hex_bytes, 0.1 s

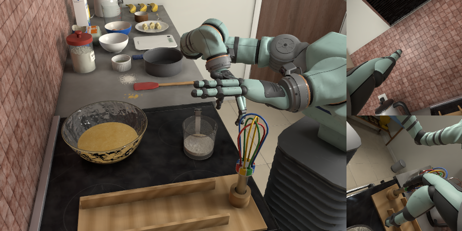R 146 463 646, -6 99 -11, 53 -6 -85, 74, tips 13 -4 104, 18 83 106, 3 82 105. L 78 311 436, -74 67 8, 65 66 38, 26, tips 47 -87 62, 22 -121 81, 3 -130 85. Base. Camera 657, 0 59 81, 100 0 0

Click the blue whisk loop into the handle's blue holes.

80080080080080080014E8008008008008008008008008008447F78038278077BBADF7EF8017FD800800800800800800800800800
